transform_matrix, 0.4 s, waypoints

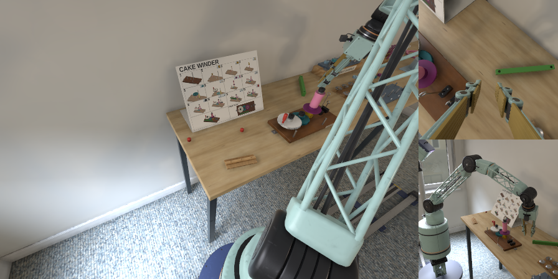R 551 -770 121, 22 19 -96, 59 -81 -2, 38. Base. Camera 51 173 608, 61 -31 -73, -46 -89 0
matrix: 0.777 0.588 0.224 0.551 0.558 -0.809 0.187 -0.770 0.291 -0.021 -0.957 0.121; gripper: 0.038
base: 0.000 0.000 0.000

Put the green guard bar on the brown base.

matrix: 0.975 0.120 0.184 0.605 0.118 -0.993 0.022 -0.789 0.186 0.000 -0.983 0.101
